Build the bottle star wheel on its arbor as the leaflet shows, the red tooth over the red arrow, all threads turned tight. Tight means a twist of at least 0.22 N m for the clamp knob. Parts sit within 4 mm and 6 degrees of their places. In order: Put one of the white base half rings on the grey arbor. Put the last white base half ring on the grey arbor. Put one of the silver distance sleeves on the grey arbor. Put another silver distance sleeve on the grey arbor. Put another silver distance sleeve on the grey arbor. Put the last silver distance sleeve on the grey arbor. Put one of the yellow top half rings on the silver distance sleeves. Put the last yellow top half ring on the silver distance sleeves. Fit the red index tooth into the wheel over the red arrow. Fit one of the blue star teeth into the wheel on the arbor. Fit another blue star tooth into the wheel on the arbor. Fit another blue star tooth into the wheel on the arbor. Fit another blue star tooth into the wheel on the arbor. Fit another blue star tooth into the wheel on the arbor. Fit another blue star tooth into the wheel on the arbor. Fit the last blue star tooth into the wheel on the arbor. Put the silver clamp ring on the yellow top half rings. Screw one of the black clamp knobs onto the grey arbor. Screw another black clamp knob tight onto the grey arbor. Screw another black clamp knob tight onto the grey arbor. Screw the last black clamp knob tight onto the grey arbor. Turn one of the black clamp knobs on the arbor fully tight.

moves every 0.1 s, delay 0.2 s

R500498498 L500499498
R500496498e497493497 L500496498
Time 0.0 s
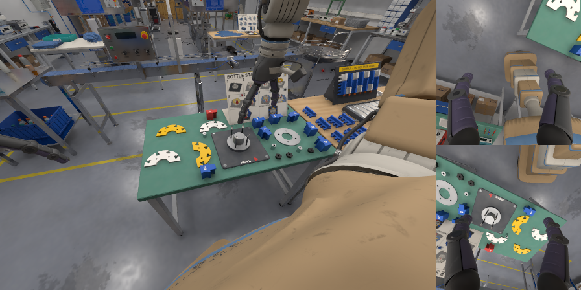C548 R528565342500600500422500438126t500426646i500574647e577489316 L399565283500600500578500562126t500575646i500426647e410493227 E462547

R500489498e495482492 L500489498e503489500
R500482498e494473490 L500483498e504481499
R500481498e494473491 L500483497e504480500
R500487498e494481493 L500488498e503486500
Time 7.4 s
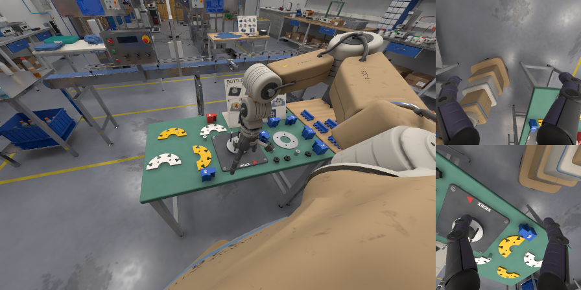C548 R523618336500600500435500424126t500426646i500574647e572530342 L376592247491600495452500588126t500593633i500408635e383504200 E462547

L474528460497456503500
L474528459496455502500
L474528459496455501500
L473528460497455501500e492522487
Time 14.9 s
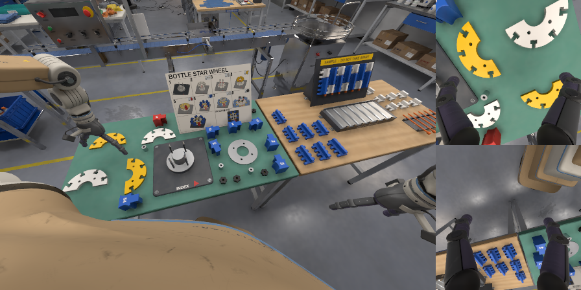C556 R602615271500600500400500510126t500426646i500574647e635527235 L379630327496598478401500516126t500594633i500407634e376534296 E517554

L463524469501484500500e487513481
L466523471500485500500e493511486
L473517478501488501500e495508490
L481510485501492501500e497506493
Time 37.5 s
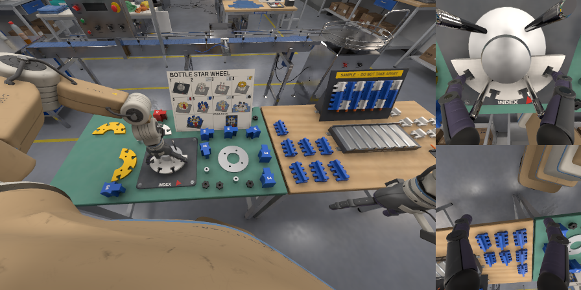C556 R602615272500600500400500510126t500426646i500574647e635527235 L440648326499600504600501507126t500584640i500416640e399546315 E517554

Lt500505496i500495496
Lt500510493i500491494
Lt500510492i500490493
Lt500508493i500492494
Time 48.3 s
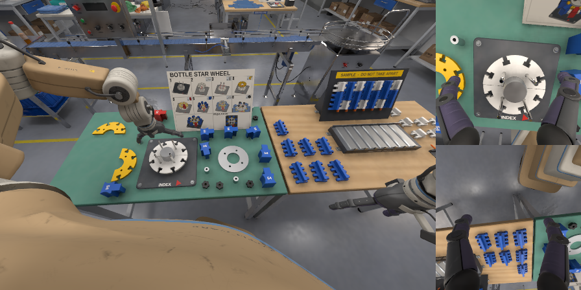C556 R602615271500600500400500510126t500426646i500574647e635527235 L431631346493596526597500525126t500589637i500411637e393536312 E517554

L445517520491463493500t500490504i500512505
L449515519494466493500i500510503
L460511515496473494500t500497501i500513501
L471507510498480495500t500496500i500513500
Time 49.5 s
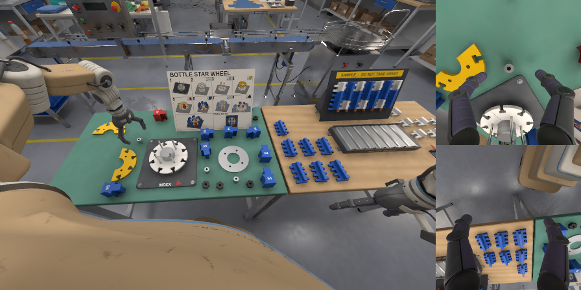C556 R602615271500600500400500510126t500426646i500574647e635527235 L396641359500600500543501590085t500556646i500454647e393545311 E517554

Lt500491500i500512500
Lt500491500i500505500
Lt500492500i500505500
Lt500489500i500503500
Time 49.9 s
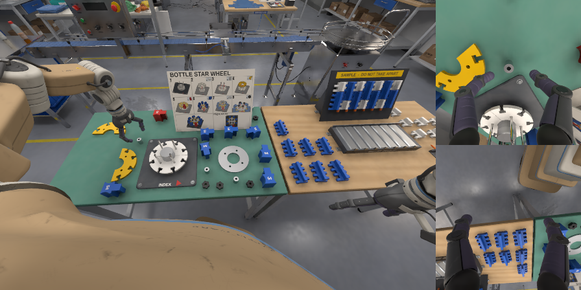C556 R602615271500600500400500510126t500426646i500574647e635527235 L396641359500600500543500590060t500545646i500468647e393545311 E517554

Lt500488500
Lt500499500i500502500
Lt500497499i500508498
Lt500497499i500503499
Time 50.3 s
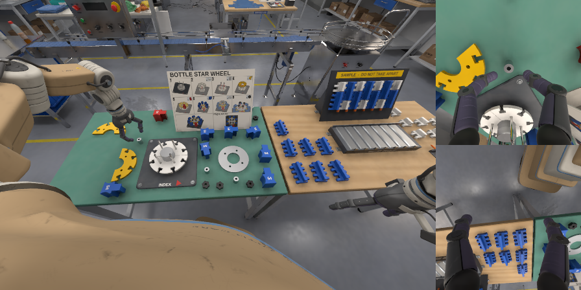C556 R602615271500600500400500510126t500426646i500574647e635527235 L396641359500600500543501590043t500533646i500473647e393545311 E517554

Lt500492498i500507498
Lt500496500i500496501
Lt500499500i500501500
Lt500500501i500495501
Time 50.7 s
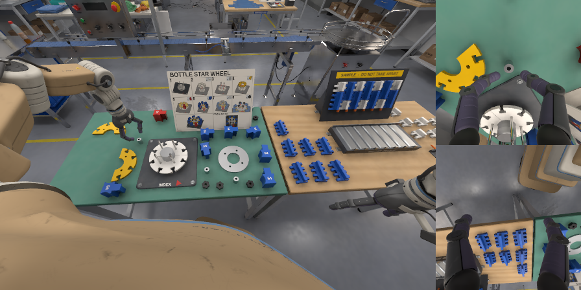C556 R602615271500600500400500510126t500426646i500574647e635527235 L396641359500600500543501590034t500528645i500478646e393545311 E517554

hold
hold
L500508499
L501518499501500500500
L501521499
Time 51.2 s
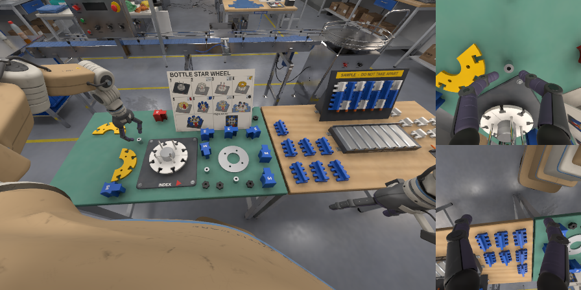C556 R602615271500600500400500510126t500426646i500574647e635527235 L396641359500600500543501590035t500527646i500475646e393545311 E517554

L501517499t500494500i500505500
L500509499t500488500i500511500
L500503499t500492500i500508500
L500500498t500497499i500506499
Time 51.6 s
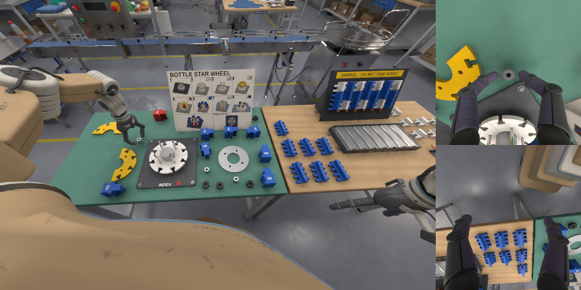C556 R602615271500600500400500510126t500426646i500574647e635527234 L396650359500600500543500590034t500525646i500475646e396550312 E517554

L500499498t500493497i500512496
Lt500487495i500519493
hold
hold
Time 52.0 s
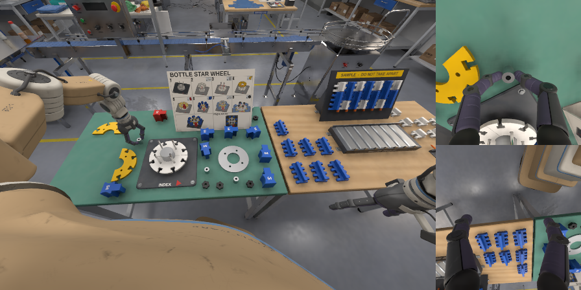C556 R602615271500600500400500510126t500426646i500574647e635527235 L396651359500600500543500590017t500517645i500483646e397551312 E517554

Li500517493
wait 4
L501498498
hold
hold
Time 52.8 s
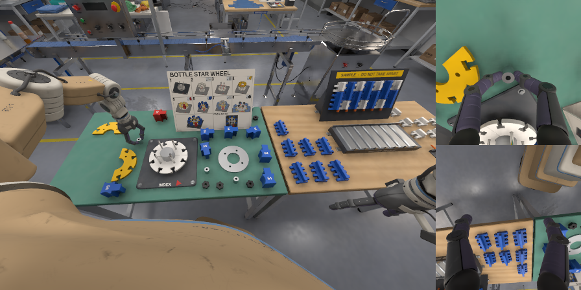C556 R602615271500600500400500510126t500426646i500574647e635527235 L396651359500600500543500590015t500516645i500484646e397551312 E517554

L500488498
L502479497
L509474494500502500500e492481498
L517471490500505500500
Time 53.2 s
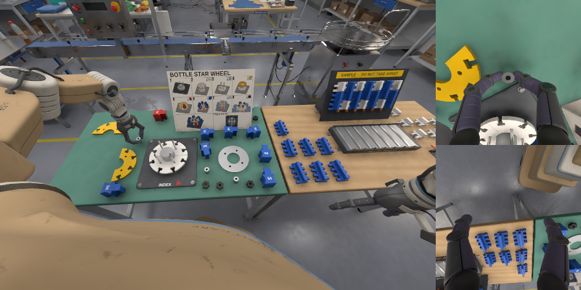C556 R602615271500600500400500510126t500426646i500574647e635527234 L396648359500600501543500590015t500516645i500484646e396550312 E517554

L528465485499508500500
L537461481499510500500
L541459479499511500500
L543458477499512500500e503476501
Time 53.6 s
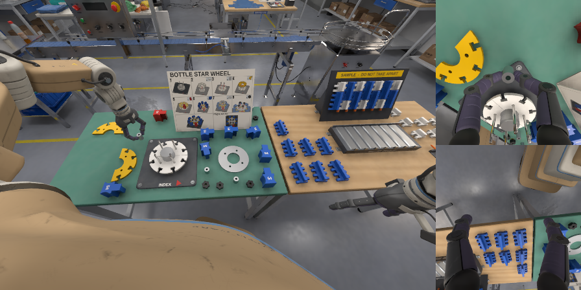C556 R602615271500600500400500510126t500426646i500574647e635527235 L405635355500600501551500586015t500516645i500484646e390541309 E517554

L544466476499513500500e508476504
L544476477499513500500e515481508
L533493483499509499500e517489509
L522505488499506499500
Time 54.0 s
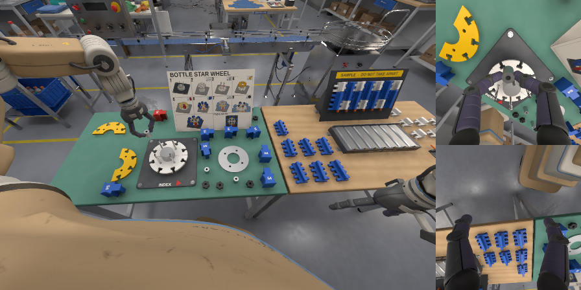C556 R602615271500600500400500510126t500426646i500574647e635527235 L423620346499600502566499575015t500516645i500484646e389532309 E517554

L510506493
hold
hold
hold
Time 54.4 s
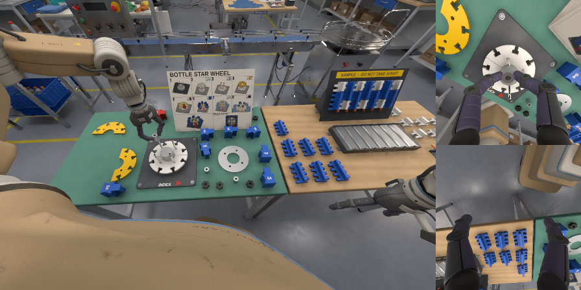C556 R602615271500600500400500510126t500426646i500574647e635527235 L431621342500600501571500570015t500516645i500484646e393529311 E517554

hold
hold
L499499500
hold
hold
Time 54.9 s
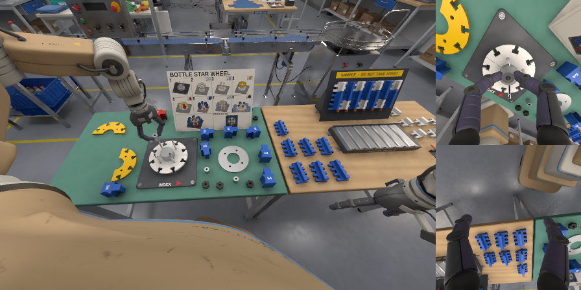C556 R602615271500600500400500510126t500426646i500574647e635527235 L431621342500600501571499570015t500516645i500484646e393529311 E517554

hold
L500502499499500501500
L500505499
L500506499499500501500
L500506499
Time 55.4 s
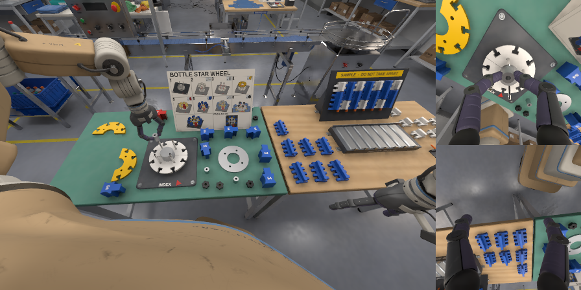C556 R602615271500600500400500510126t500426646i500574647e635527235 L431622343500600500571500570015t500516645i500484646e394529311 E517554

L500511499
L500516499
L499521499
L499523499
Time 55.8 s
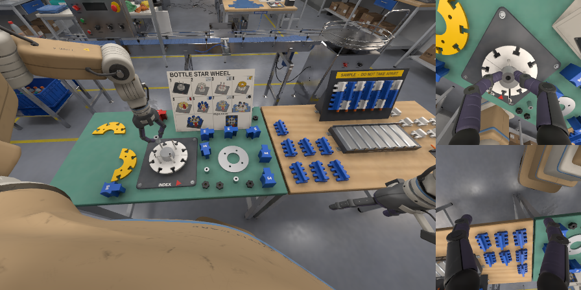C556 R602615271500600500400500510126t500426646i500574647e635527235 L431626343499600499571502570015t500516645i500484646e396531313 E517554

L500523499
L500521499
L500517499
L500510498
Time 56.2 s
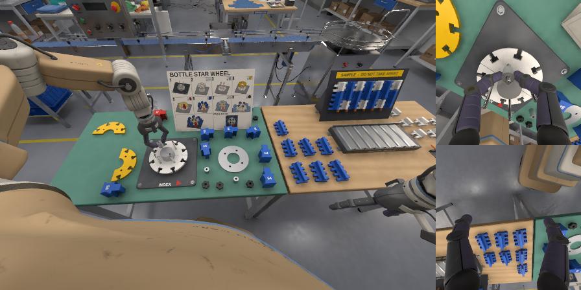C556 R602615271500600500400500510126t500426646i500574647e635527235 L431636343499600499571502570015t500516645i500484646e398537314 E517554

L499504499
L499500499
hold
hold
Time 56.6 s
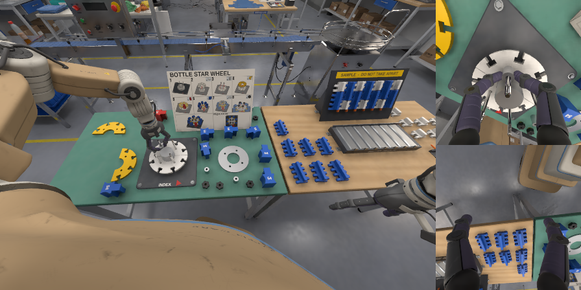C556 R602615271500600500400500510126t500426646i500574647e635527235 L431641343499600499571502570015t500516645i500484646e398540315 E517554

Lt500494498i500509497
Lt500501500i500501500
Lt500502500i500498500
Lt500504500i500496500
Lt500507500i500493500
Lt500507500i500493500
hold
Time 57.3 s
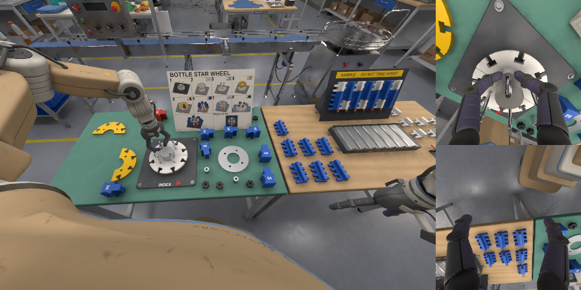C556 R602615271500600500400500510126t500426646i500574647e635527235 L431641343499600499571502570020t500518645i500482646e398540315 E517554

hold
L500494499t500501501
L500485499
L500479499
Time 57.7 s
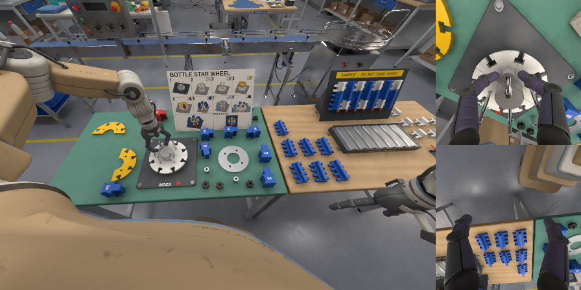C556 R602615271500600500400500510126t500426646i500574647e635527235 L431641343499600499571502570033t500525645i500476646e398540315 E517554

L500477499
L499477498
L500477498
L501476499e500485499
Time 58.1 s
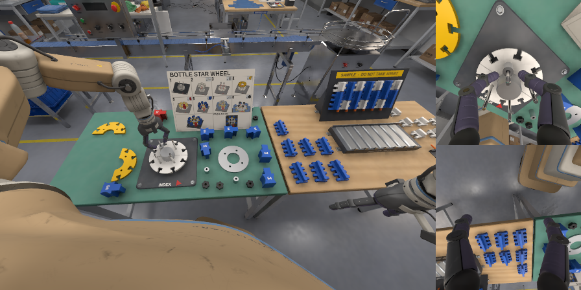C556 R602615271500600500400500510126t500426646i500574647e635527235 L431634343499600499571501570034t500526646i500475646e397536314 E517554

L501478498500501500500
L508481495500504500500
L520488490500508500500
L534494484500512500500t500501500i500499501
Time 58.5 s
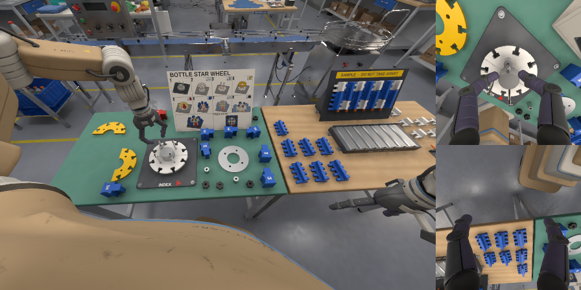C556 R602615271500600500400500510126t500426646i500574647e635527235 L432625343499600500572501570034t500526646i500475646e395531312 E517554

L546498478500517500500
L552503474500520500500
L554507473499520500500
L553513474499520499500e549506513
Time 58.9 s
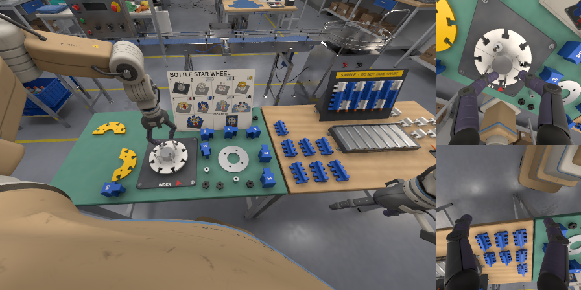C556 R602615271500600500400500510126t500426646i500574647e635527235 L445622337499600500583501556036t500526646i500474647e403529316 E517554

L548520477500519499500
L545526477500518499500
L542530479500516499500
L534528483500513499500
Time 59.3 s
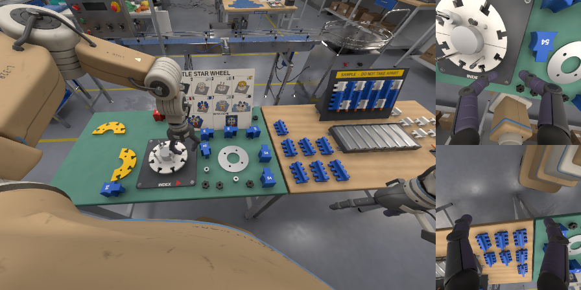C556 R602615271500600500400500510126t500426646i500574647e634527235 L468627327498600500596501529036t500527646i500474647e422531322 E517554

L526522487500510498500
L514512492501506498500
L504505496501502499500
hold
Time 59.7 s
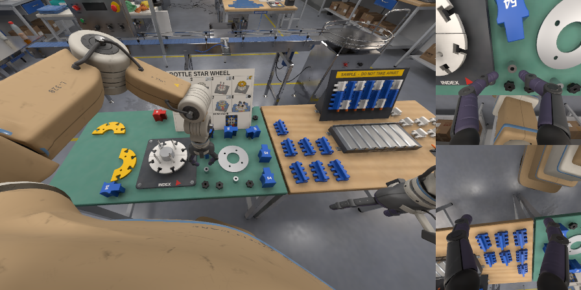C556 R601615271500600500400500510126t500426646i500574647e634527235 L484639320499600500600501509036t500527646i500474647e439540323 E517554

hold
hold
hold
hold
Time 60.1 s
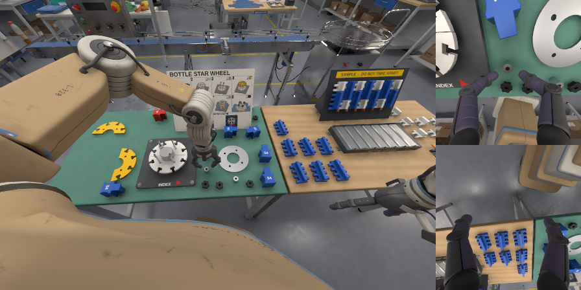C556 R601615271500600500400500510126t500426646i500574647e634527235 L485641319500600500600500507036t500527646i500474647e440541322 E517554

hold
L498498500
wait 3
L498509498
L498519498
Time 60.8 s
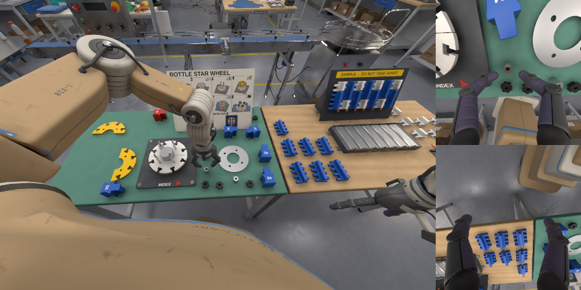C556 R601615271500600500400500510126t500426646i500574647e634527235 L485641319500600500600500507036t500527646i500474647e440541322 E517554

L498522498
L499518499500500500500t500493500i500507500
L499510499t500497499i500503499
L499504499t500493498i500510497
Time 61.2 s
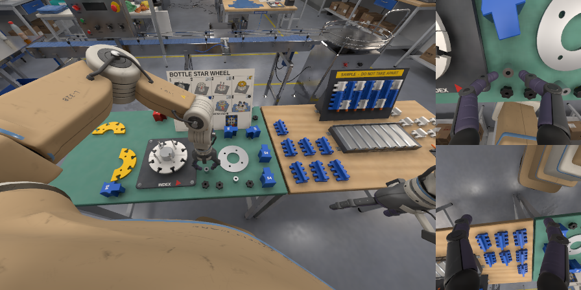C556 R601615271500600500400500510126t500426646i500574647e634527235 L485648319500600500600500507036t500527646i500474647e441546322 E517554

L499500499t500495500i500506500
Lt500496501i500504501
Lt500497501i500502501
Lt500499500
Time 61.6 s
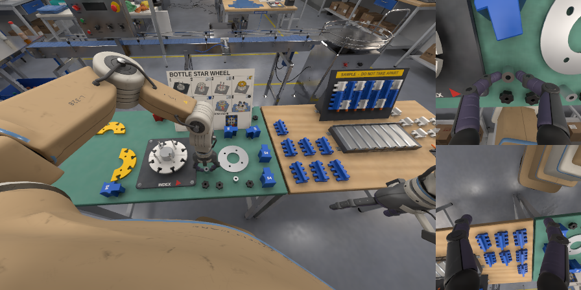C556 R601615271500600500400500510126t500426646i500574647e634527235 L485651319500600500600500507021t500520645i500482645e442548322 E517554

Lt500494498i500509497
Lt500490495i500516493
Lt500488495i500518492
hold
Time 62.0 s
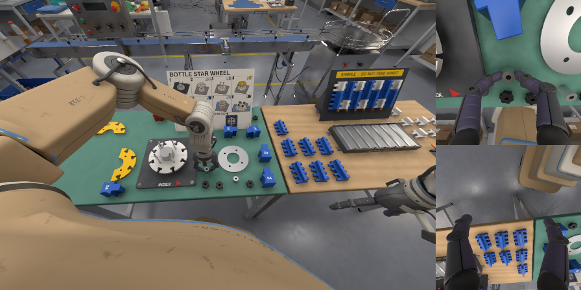C556 R601615271500600500400500510126t500426646i500574647e634527235 L485651319500600500600500507017t500517646i500484646e442548322 E517554

L498498499t500488496i500518493
L498490499
L496481500500499500500
L490475501500495500500
L482473503500490500500
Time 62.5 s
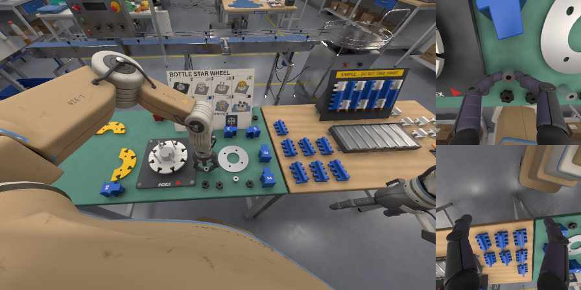C556 R601615271500600500400500510126t500426646i500574647e634527235 L484648319500600500600500507015t500516646i500485646e440546322 E517554

L470466505500484500500
L461461507499480500500e459471499
L458457508499478500500
L456457508500476500500
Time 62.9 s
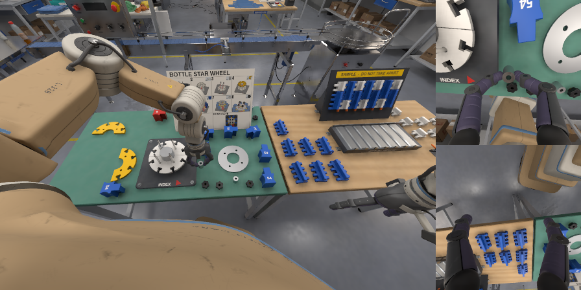C556 R601615271500600500400500510126t500426646i500574647e634527235 L477637320500600501598500522015t500516646i500485646e431539323 E517554

L453467508500475501500
L453478509499475501500
L464495506499481501500
L476506504499488501500
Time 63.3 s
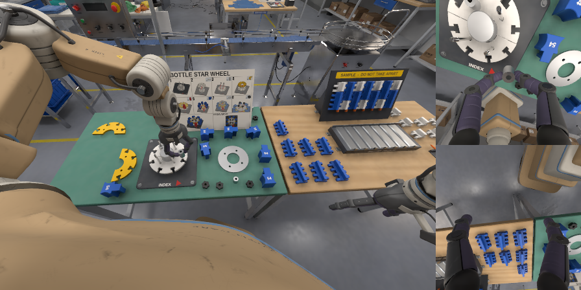C556 R602615271500600500400500510126t500426646i500574647e634527235 L459621324501600501584499554015t500516646i500485646e410529319 E517554

L489506502500494501500
L497502500
hold
hold
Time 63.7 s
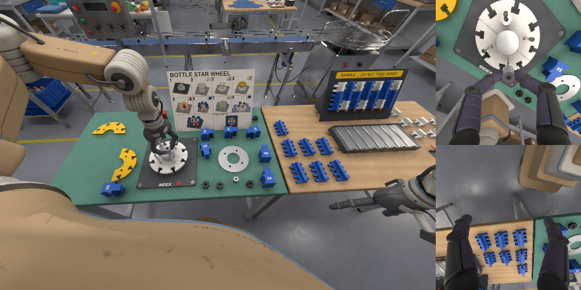C556 R602615271500600500400500510126t500426646i500574647e635527235 L448622326500600500571500570015t500516646i500485646e401530315 E517554

hold
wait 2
L500498498
hold
L500499499
